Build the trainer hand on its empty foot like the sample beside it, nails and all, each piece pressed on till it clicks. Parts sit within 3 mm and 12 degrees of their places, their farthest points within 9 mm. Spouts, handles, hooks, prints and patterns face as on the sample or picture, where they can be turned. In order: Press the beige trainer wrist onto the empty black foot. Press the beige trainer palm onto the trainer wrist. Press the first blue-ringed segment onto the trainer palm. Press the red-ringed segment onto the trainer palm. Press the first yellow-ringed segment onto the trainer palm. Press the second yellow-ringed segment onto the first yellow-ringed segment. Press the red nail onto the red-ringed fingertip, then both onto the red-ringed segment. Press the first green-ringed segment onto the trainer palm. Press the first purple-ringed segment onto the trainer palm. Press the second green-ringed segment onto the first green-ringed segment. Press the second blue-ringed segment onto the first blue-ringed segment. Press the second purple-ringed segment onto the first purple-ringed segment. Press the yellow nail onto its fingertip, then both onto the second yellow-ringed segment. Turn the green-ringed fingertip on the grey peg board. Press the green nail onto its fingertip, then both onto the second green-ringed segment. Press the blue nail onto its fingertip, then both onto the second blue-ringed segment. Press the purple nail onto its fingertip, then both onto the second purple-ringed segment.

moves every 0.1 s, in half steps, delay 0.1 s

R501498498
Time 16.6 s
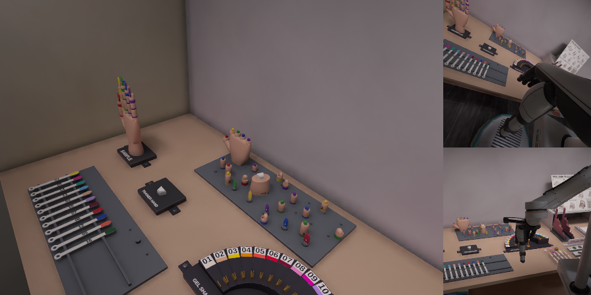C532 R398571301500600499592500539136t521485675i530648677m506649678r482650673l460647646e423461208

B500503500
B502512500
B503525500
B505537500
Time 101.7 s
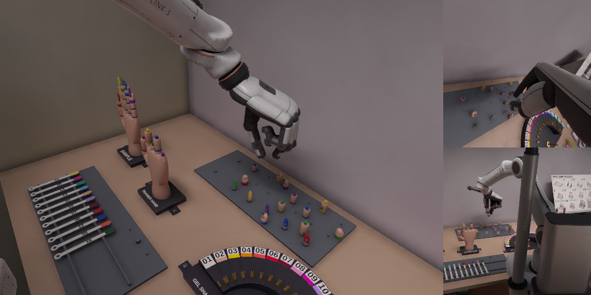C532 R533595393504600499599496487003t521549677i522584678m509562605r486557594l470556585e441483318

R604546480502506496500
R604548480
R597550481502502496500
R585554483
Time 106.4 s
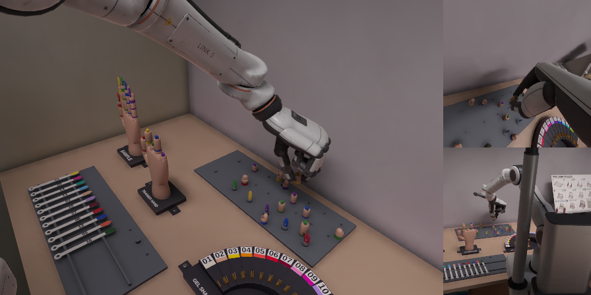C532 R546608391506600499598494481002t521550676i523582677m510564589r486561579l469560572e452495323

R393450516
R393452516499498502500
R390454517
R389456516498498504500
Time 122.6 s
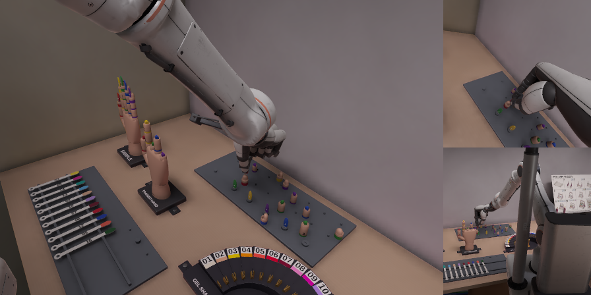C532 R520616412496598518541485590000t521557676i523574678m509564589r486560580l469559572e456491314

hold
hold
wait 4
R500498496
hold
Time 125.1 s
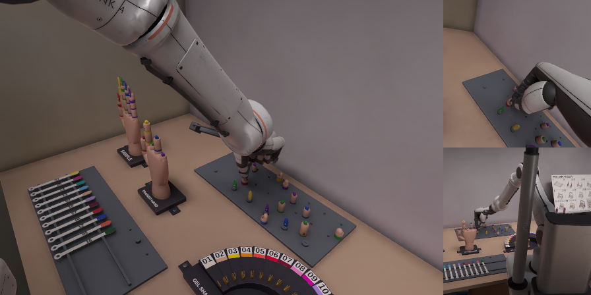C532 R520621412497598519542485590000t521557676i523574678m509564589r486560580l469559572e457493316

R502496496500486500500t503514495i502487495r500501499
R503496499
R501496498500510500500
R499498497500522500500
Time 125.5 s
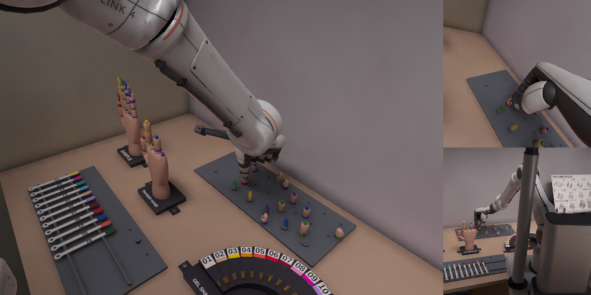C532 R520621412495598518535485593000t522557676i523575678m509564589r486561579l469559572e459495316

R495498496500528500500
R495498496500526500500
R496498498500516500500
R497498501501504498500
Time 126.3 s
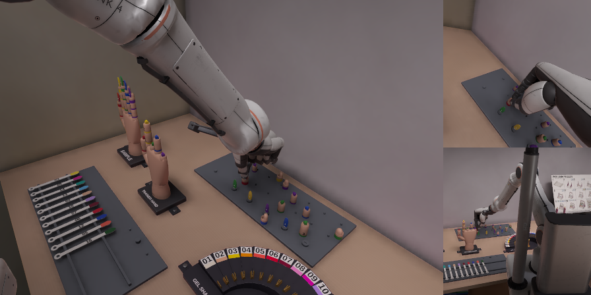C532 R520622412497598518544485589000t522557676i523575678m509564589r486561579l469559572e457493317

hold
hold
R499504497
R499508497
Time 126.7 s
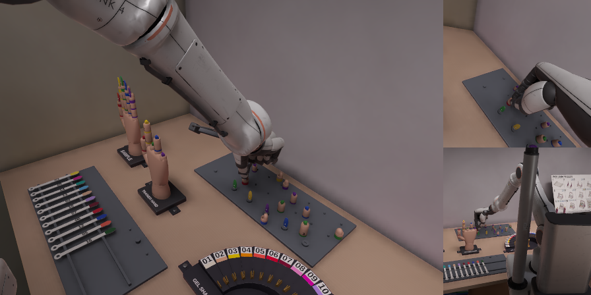C532 R520622412497598518543485589000t522557676i523575678m509564589r486561579l469559572e457493317

R499512497
R498516495
R498518495
R498518495
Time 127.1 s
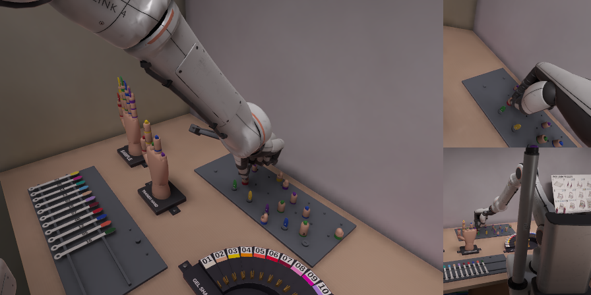C532 R520623412497598518543485589000t522558676i523575678m509564589r486561579l469559572e458494317

R497520496
hold
Rt501512496i503484494
hold
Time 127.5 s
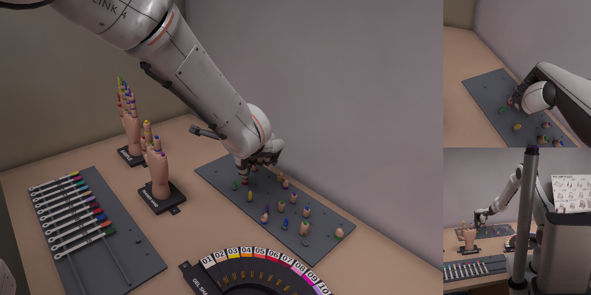C532 R520623412497598519543484589000t522559676i523575678m509564589r486561579l469559572e458494317

hold
R498512495
R498506495
R497502496
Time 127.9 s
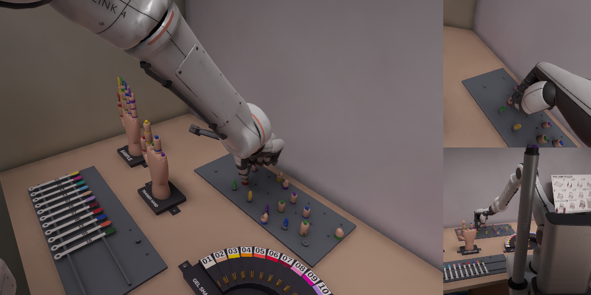C532 R520623412497598518543484589000t522558676i524575678m509564589r486561579l469559572e458494317

R497494496
R497480496
R496462498
R488440507499502502500
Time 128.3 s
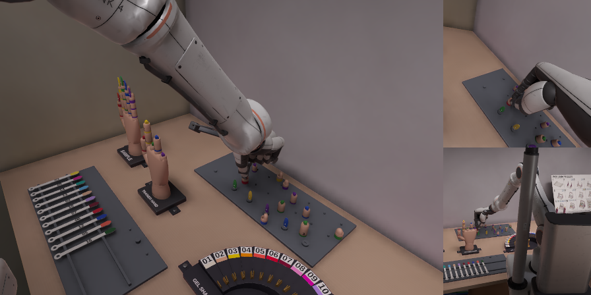C532 R520620412497598518543485589000t522558676i524575678m509564589r486561579l469559572e457493316

R476428518496504503500
R465428523495506502500
R458438524495508502500
R459448523494508504500
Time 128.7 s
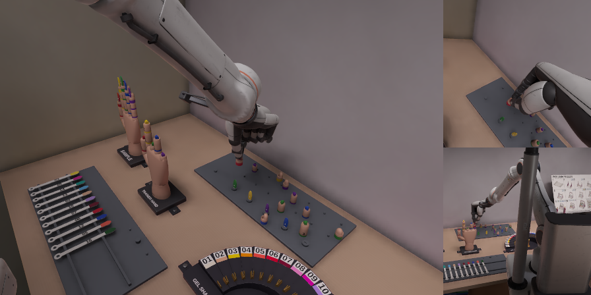C532 R514606416496599515547488588000t521558676i524575678m509564589r486561579l469559572e450486314

R463458518494508504500
R466462515494508504500
R465466513494510504500
R464466512494512504500
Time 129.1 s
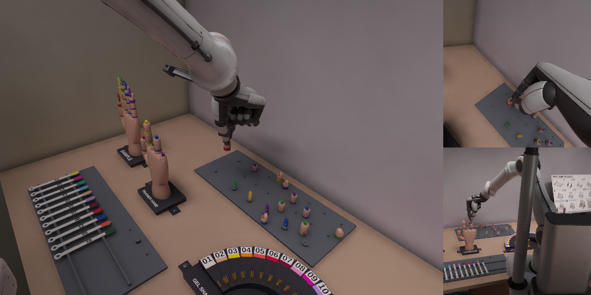C532 R506597420495599511553493585000t521558676i524575678m509564589r486561579l469559572e443481313

R460466510494512504500
R458464509496514503500
R455464507496518503500
R446462506496520503500
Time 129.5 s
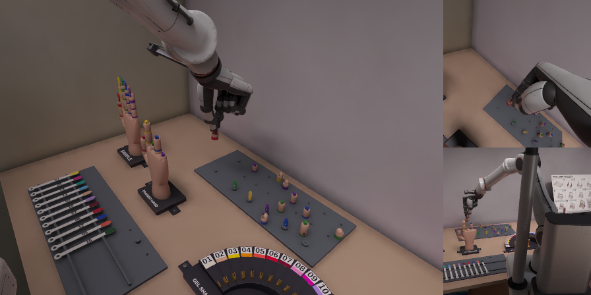C532 R497590423493599509561497579000t521558676i524575678m509564589r486561579l469559572e436477312

R443460504497520501500
R440460501501520498500
R437460497502522496500
R430460489503522495500
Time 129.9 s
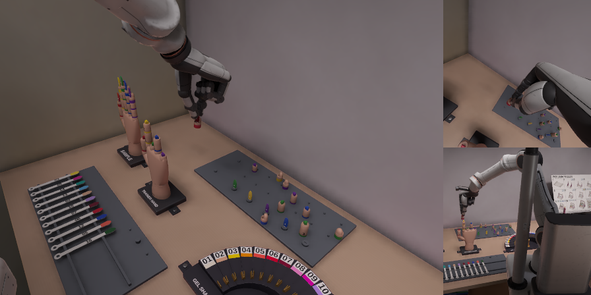C532 R485581424495599510573497568000t521558676i524575678m509564589r486561579l469559572e428473309

R425460485506522492500
R415460474506520492500
R406458465504518491500
R411464458503514493500
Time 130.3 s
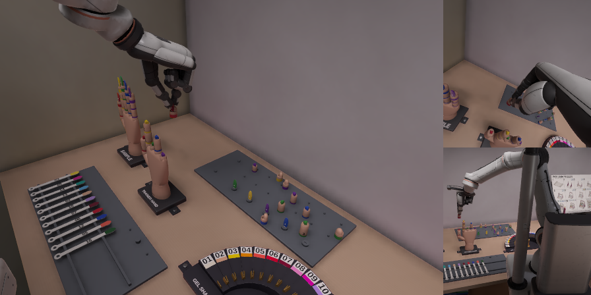C532 R468572420503599515583489555000t521558676i524575678m509564589r486561579l469559572e417467300

R423476457502510496500
R443494462498506499500
R462506469
R481526480497502501500
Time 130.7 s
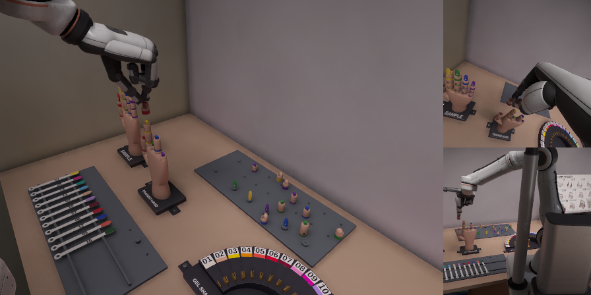C532 R453568412509598517586484549000t521558676i524575678m509564589r486561579l469559572e410463290

R493540490
R501548498
R501544498
R502526496
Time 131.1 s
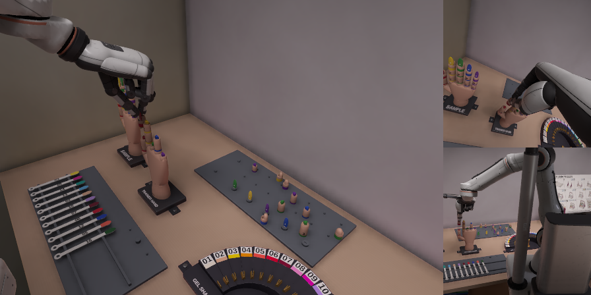C532 R452577411509598516586485549000t521558676i524575678m509564589r486561579l469559572e410464292

hold
hold
R499498497
hold
hold
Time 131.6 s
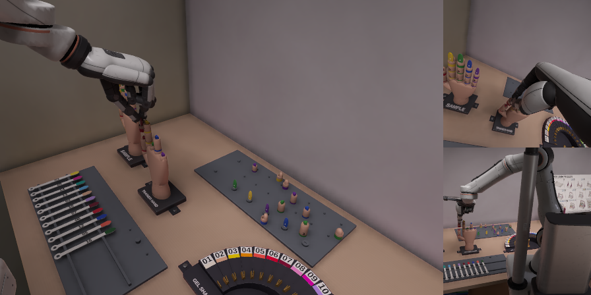C532 R452579411509598516586485549000t521558676i524575678m509564589r486561579l469559572e410464294

hold
R500504500499500502500
R500510500
R500512500499500502500
R500512500498500504500
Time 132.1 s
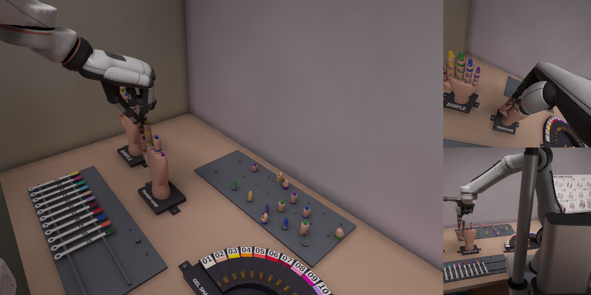C532 R451581411508599515586486549000t521558676i524575678m509564589r486561579l469559572e410465295

R500512500i502485495
R501510498
R499508497
R499508497
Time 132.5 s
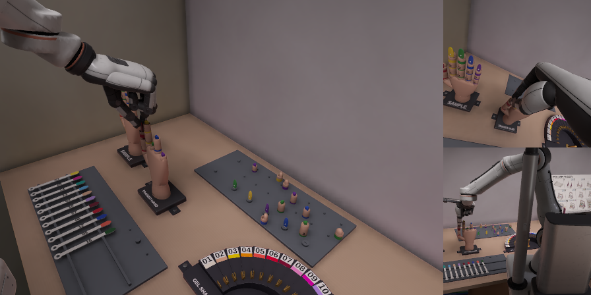C532 R451583411506599514586488549000t521558676i523575679m509564589r486561579l469559572e411465297

R499512497
R501514498
R501518498
R502520496
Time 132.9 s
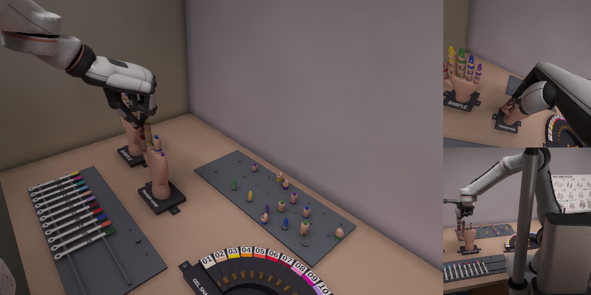C532 R451584412506599515586487549000t521558676i523575679m509564589r486561579l469559572e411465297

hold
hold
hold
R501520494
R501524494
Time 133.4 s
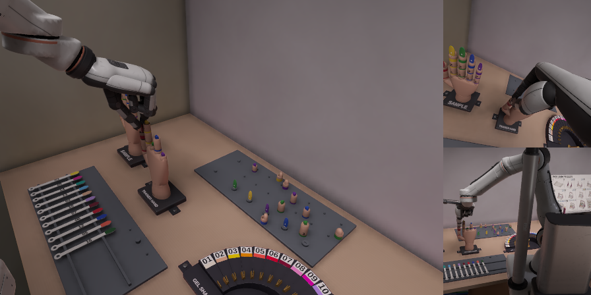C532 R451584412506599515586487549000t521558676i523575679m509564589r486561579l469559572e411466298

R503526495
R504526497
R502520496
hold
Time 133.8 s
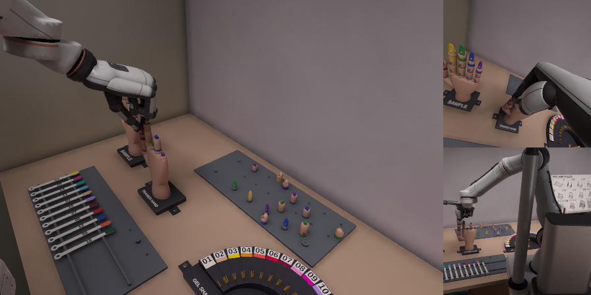C532 R451586412506599515586487549000t521558676i523575679m509564589r486561579l469559572e411466299

hold
R502514496
R502508496
R502502496
R502498496
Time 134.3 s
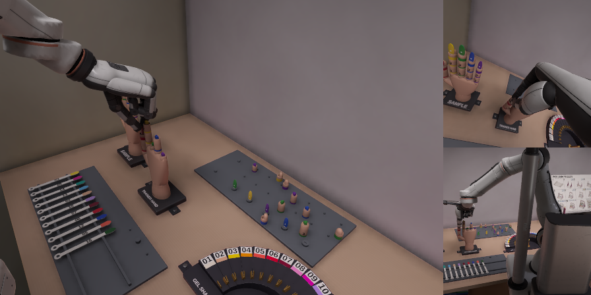C532 R451586411506599515586487549000t521558676i523575679m509564589r486561579l469559572e411466298

R501498498
R501496498
hold
hold
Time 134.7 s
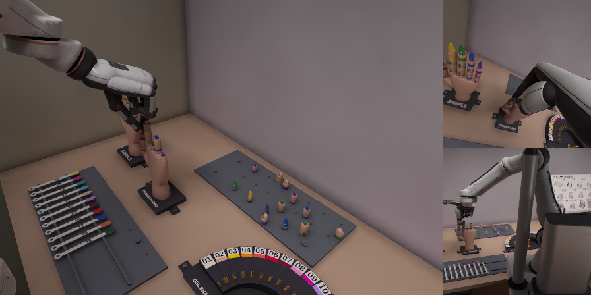C532 R451585411506599514586488549000t521558676i523575679m509564589r486561579l469559572e411466298

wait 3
Rt501506498i501492497
Rt500501500i500499500
Rt500499500i500501500
Rt500499500i500501500
Rt500498499i500502499
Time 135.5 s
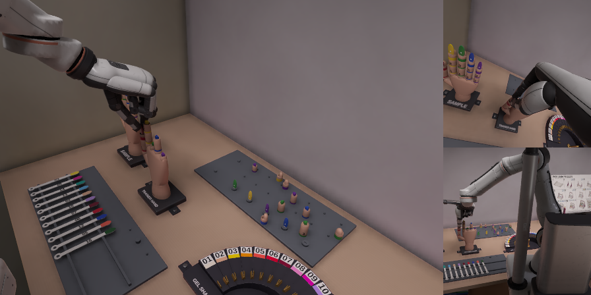C532 R451585411506599514586488549000t521556676i523575679m509564589r486561579l469559572e411466298

Rt500498500i499505500
Rt501495500i499511499m500499506r500498505l501498505
Rt501494500i499513498m500499508l500498504
Rt501497500i499510498m500498511r500496506l501497508
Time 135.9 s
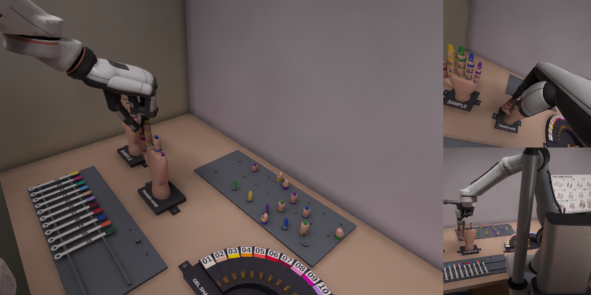C532 R451585411506599514586488549000t521552676i523579679m509563592r486560582l469558574e411466298

Rt500501500i499503500m500500506r500498507l500499505
Ri500498501m500500503r500499506
Ri500496501m500500503r500500506l500500502
Rm500500503r500500503l501500502
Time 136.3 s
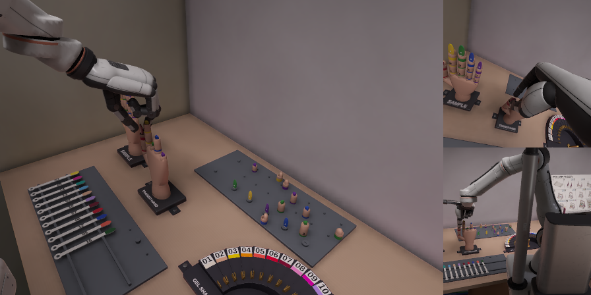C532 R451585411506599514586488549001t521551676i522584678m509562600r486557590l469556580e411466298

Rm500500503r500500503l501500502
Rm500500503l501500503
R501488498t500497501i500502500
R499470497
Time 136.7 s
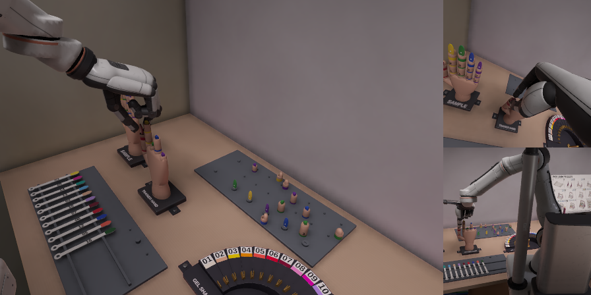C532 R451585411506599514586488549000t521551676i522583679m509562604r486557594l470556583e411466298

R504452495
R511438492t500499500
R526438486497498501500
R545448479496496503500
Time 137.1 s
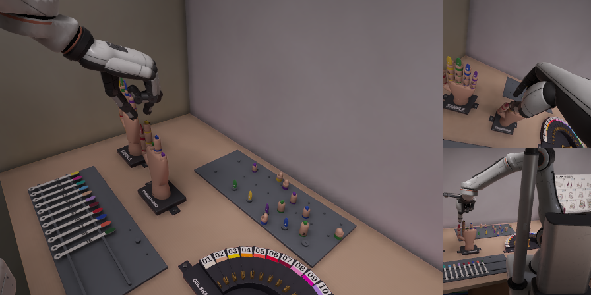C532 R453574410506599514586487549003t521548677i522584678m509562605r486557594l470556584e411464292

R566466471496496505500
R587482461496494505500
R598498455495492506500
R603510454494490508500
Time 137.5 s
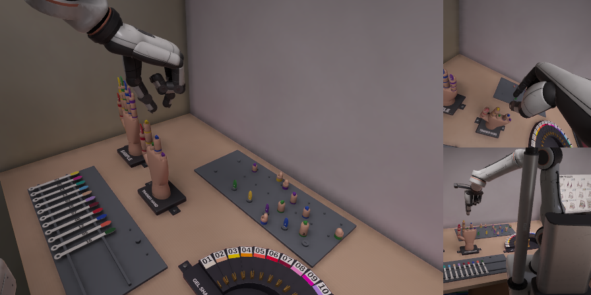C532 R469568404502599511584493553004t521548677i522584678m509562605r486557594l470556584e413463286

R603520455492486507500
R600526456490486507500
R595530458491486505500
R593536457492482503500
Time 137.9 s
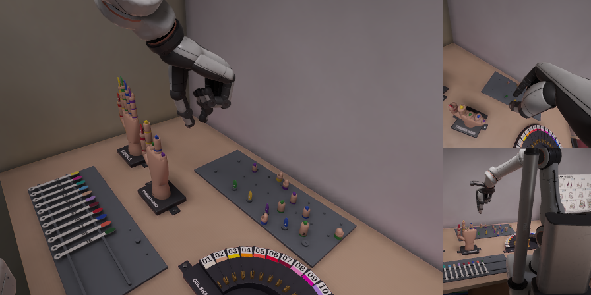C532 R491573394494600504579502562004t521548677i522584678m509562605r486557594l470556584e419464288

R594540456494482499500
R595544454497482496500
R593546453501482494500
R590548454502484490500
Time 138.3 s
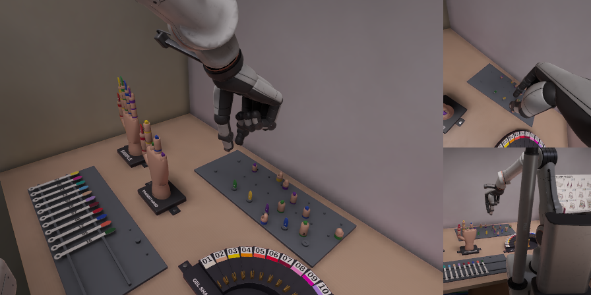C532 R512583385493600499569505572004t521548677i522584678m509562605r486557594l470556584e431467293

R584548458504486491500
R579550460504488491500
R579554460504492491500
R581560459506492492500
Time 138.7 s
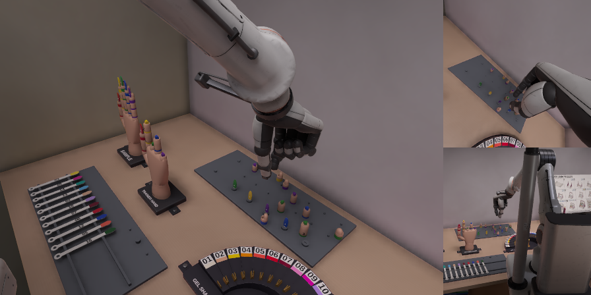C532 R531594376498600501562500579004t521548677i522584678m509562605r486557594l470556584e443473295

R576562460505494494500
R567562465504496495500
R551558475503496495500
R532550484
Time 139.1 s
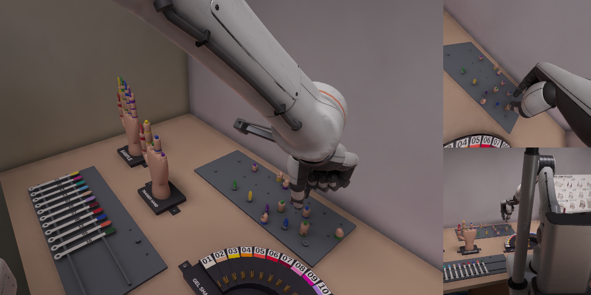C532 R548608369501600504558496581004t521548677i522584678m509562605r486557594l470556584e457482297

R512532493
R503512499
hold
hold
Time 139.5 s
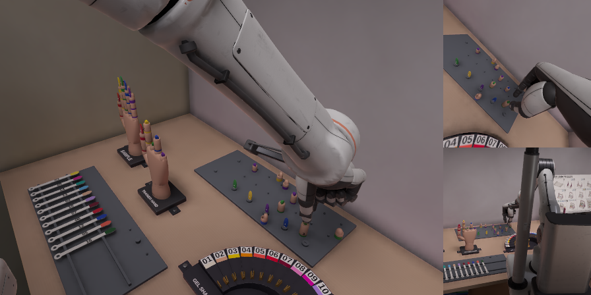C532 R551614367503600505558495582004t521548677i522584678m509562605r486557594l470556584e463486297

hold
hold
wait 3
R499506497
R497514496502498501500t500498500i499502500
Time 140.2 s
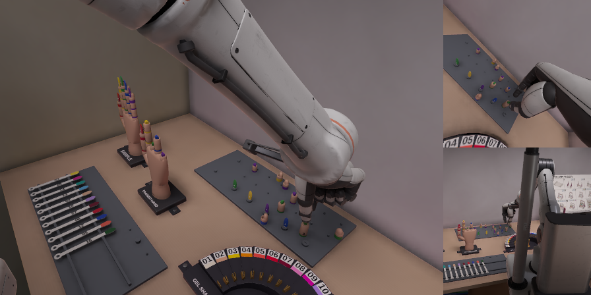C532 R551614368503600505557495582004t521548677i522584678m509562605r486557594l470556584e463486298

R497522496t500496500i499505500
R498526499501498498500t500496500
R498530499
R498530499
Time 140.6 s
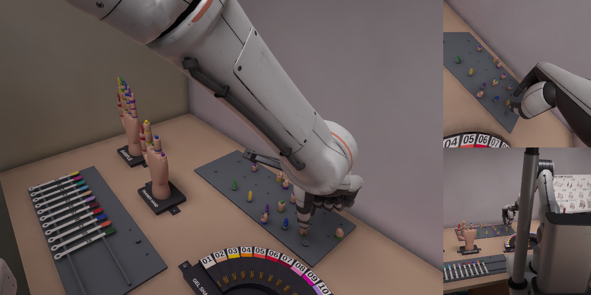C532 R551619367503600505556494582009t521545677i522588678m509562605r486557594l470556584e465488298

R499528497
R499524497
R499520497
R498514499t500505500i500496500
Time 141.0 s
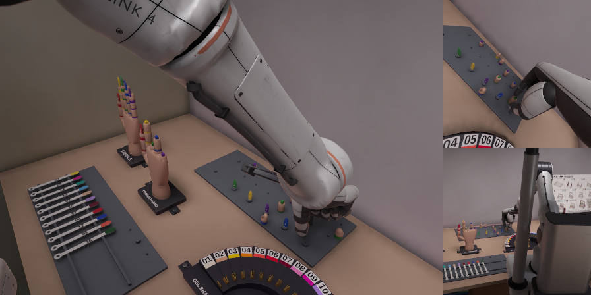C532 R551625367503600505556494583010t521544677i522589678m509562605r486557594l470556584e468492300

R498506499t501507500i501494500
R498504499t500507500i501494500
Rt500503500
Rt501506498i501493498m500500499r500500499l500500499
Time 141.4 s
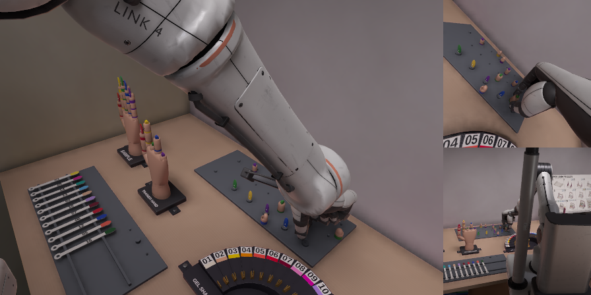C532 R551628367503600505556494582004t521549677i522585679m509562605r486557594l470556584e468493300

Rt502511496i502488496m500500495r500500496l500500496
Rt502516495i503484494l501500496
Ri502485495m500500495r500500496l501501496
Rt501516495i502485495m500500496r500500496l501501497
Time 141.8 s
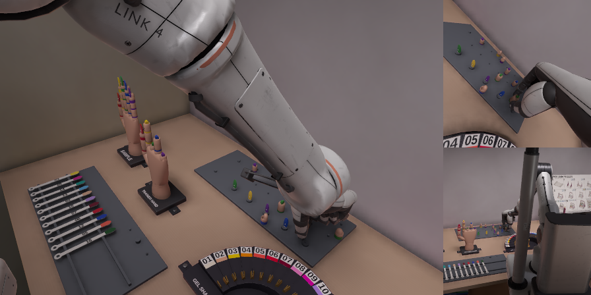C532 R551628367503600505556494582002t521549677i523583678m509562601r486557591l470556581e469493300

Rm500500496r500500496l501501497
Rm500500496r500501496l500501497
R498496499t502516495m500500496r499501496l500501497
R498480499m500500496r499501496l500501497
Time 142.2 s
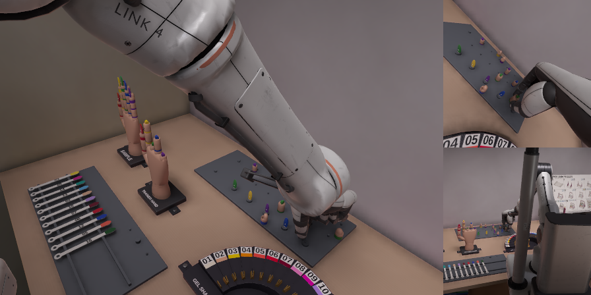C532 R551628367503600505556494582002t521550677i523583678m509563597r487557586l470557577e469493300

R496460498499502502500m500500496r499501496l500501497
R485438504m500500496l500501497
R471426511497504501500
R451422519495508502500m500501497r500502498
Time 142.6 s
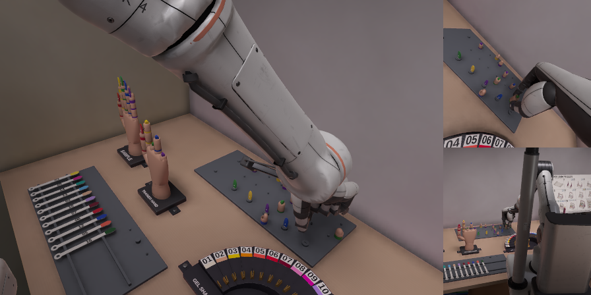C532 R549620368503600505557494582002t521550677i523583678m510563592r486558581l469559573e465489299

R436428523494510504500
R436438523496512505500
R444454520496512505500r499502499
R451464519493512506500
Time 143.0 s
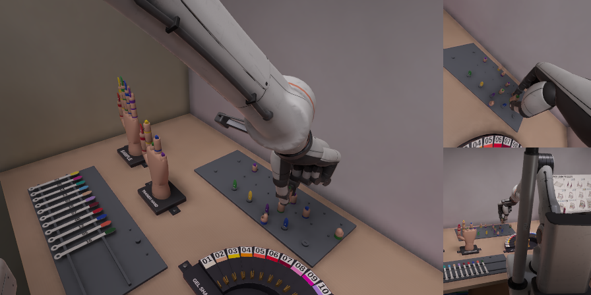C532 R537605372501600502563498577003t521550677i523583678m510564589r486560580l469559572e451478298

R452466517493512506500
R452468517495514506500
R451468519495516506500
R449466520496518505500
